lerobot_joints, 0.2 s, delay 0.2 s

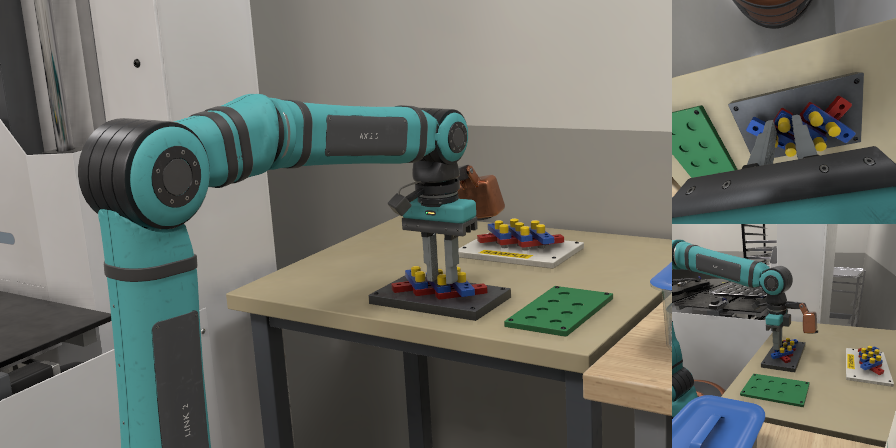R joints -6 -3 103 0 79 -6, 623 61 55, 0 0 -100, -21 98 0, 24. Camera -495 -1001 549, 63 74 -25, 74 -66 -8
{"j1.pos": -6.2, "j2.pos": -2.9, "j3.pos": 103.4, "j4.pos": 0.2, "j5.pos": 79.4, "j6.pos": -5.9, "grip.pos": 22}

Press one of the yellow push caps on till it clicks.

{"j1.pos": -6.1, "j2.pos": -2.9, "j3.pos": 102.1, "j4.pos": 0.2, "j5.pos": 80.8, "j6.pos": -5.9, "grip.pos": 22}
